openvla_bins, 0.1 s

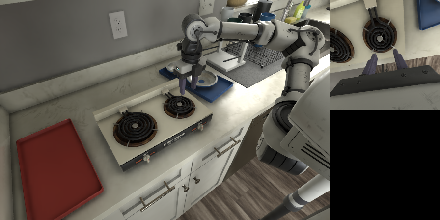R 89 -84 680, 1 72 69, 82 -40 41, 45. Base. Camera 585, -1 -72 -69

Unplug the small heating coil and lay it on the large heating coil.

126 127 130 128 128 128 105 128 128 128
